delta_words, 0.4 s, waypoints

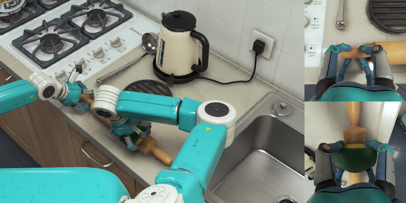R -61 992 816, 29 92 25, -96 29 4, 68, tips 0 -41 123, 40 0 123, 0 41 123, -42 0 123. L -233 1020 997, 47 74 48, 87 -47 -12, 31, tips 0 21 122, 22 0 122, 0 -23 122, -21 0 122. Camera 1964, -1 72 69, 100 1 0

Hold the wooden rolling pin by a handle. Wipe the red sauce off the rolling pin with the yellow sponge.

R right 40 up 32 near 15 tipnear 8 tipleft 10 close 14t500503500i495500500m500494500r507500500 L away 1 tipaway 0 close 15t500494498i487505494m501509497r510505496
